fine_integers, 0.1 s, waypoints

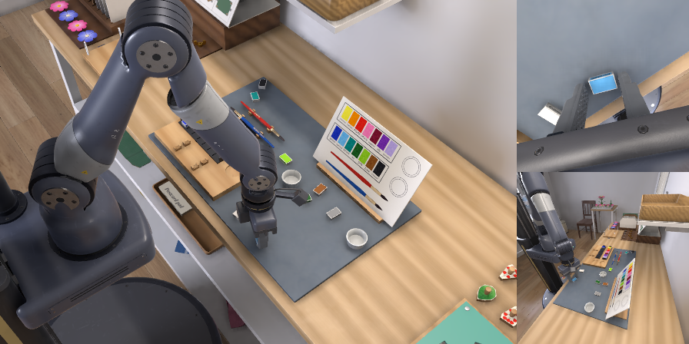R 361 -192 33, 0 0 -100, -37 -93 0, 38. Base. Camera -35 -754 1056, 37 53 -76, 81 -59 -1
36123,-19239,3272,30838,-5902,68,3787,0,0,0

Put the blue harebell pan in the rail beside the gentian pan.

36120,-19331,2427,30857,-5985,51,3887,0,7,4
